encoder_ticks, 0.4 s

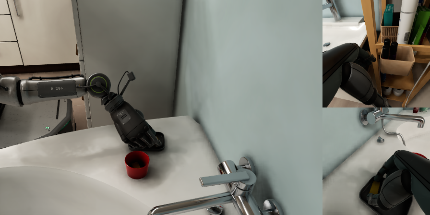R joints 2 37 89 -2 -54 106, 608 -626 26, 61 11 -78, 17 -99 0, 21, tips 18 29 148, 18 83 149, 7 52 88, -12 48 78, -26 47 71. L joints 18 69 100 24 -112 124, 552 759 339, 42 22 -88, 46 -89 0, 114, tips 18 13 147, 25 -124 148, 5 -124 149, -15 -125 145, -33 -123 122. Torso joints 561. Camera 444 -1317 670, 20 78 -59, 98 -21 5
2066,2464,3064,2024,1429,3257,21,18,29,148,18,83,149,7,52,88,-12,48,78,-26,47,71,2257,2828,3187,2319,772,3461,114,18,13,147,25,-124,148,5,-124,149,-15,-125,145,-33,-123,122,561

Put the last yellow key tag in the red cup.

2067,2459,3052,2018,1438,3258,1,18,35,148,18,75,149,7,52,89,-12,48,79,-25,47,71,2257,2828,3187,2319,772,3461,114,18,13,147,25,-124,148,5,-124,149,-15,-125,145,-33,-123,122,561
